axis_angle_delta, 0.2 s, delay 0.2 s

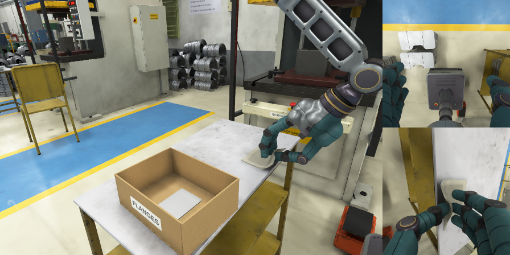R 89 -583 758, 0 -57 -82, 0 -82 57, 0, tips 0 -7 230, 37 26 235, 0 21 237, -37 26 234. L 652 -5 1032, 0 0 -100, 0 -100 0, 202, tips 0 120 232, 37 -117 234, 0 -117 234, -37 -117 234. Camera 813 -346 1169, -70 -60 -39, -64 77 -4

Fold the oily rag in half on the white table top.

right position: 0.0 -1.6 1.6; rotation: 1.00 0.00 -0.01 16.5; thumb: 0.0 1.0 -0.5; index: 0.0 0.0 0.0; middle: 0.0 -0.8 -0.2; ring: 0.0 0.0 0.0
left position: 0.0 0.1 -0.1; rotation: -0.75 -0.65 -0.14 0.1
